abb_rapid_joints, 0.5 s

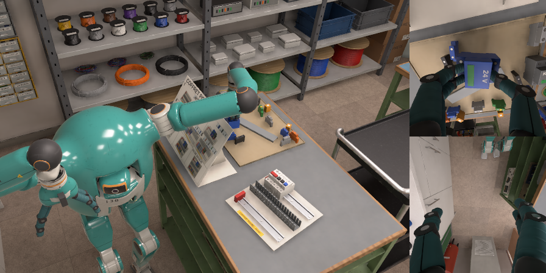R joints 140 78 -73 99 128 -116 -28, 377 -225 386, 0 0 -100, 0 100 0, 126, tips 0 -75 146, 12 74 147, -12 74 147. L joints 123 70 95 111 72 77 5, 2 629 119, 0 1 -100, -93 36 1, 39, tips 0 28 145, 12 -28 147, -12 -28 146. Torso joints 440. Base. Camera 1054 -276 1215, -60 43 -67, 56 83 2
T_ROB_R: MoveAbsJ [140.0,77.7,-73.4,98.7,128.4,-115.7,-28.0], vmax, fine, tool0;
T_ROB_R: g_MoveTo 126.1;
T_ROB_R: Set_thumb [0.0,-74.9,145.6];
T_ROB_R: Set_index [11.5,73.6,146.7];
T_ROB_R: Set_middle [-11.5,73.6,146.7];
T_ROB_L: MoveAbsJ [123.2,70.4,95.2,110.6,71.9,76.6,5.5], vmax, fine, tool0;
T_ROB_L: g_MoveTo 38.8;
T_ROB_L: Set_thumb [0.0,28.0,144.8];
T_ROB_L: Set_index [11.5,-27.9,146.5];
T_ROB_L: Set_middle [-11.5,-27.9,146.3];
Set_torso [440.0];
Set_base [0.0,0.0,0.0];

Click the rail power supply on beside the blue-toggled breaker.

T_ROB_R: MoveAbsJ [139.9,77.7,-73.4,98.8,128.4,-115.6,-28.1], vmax, fine, tool0;
T_ROB_L: MoveAbsJ [125.8,49.3,95.3,111.7,69.0,82.0,6.4], vmax, fine, tool0;
T_ROB_L: g_MoveTo 24.3;
T_ROB_L: Set_thumb [0.0,3.3,135.3];
T_ROB_L: Set_index [11.5,-7.8,140.6];
T_ROB_L: Set_middle [-11.5,-7.7,140.4];
Set_base [-0.2,-0.2,0.0];
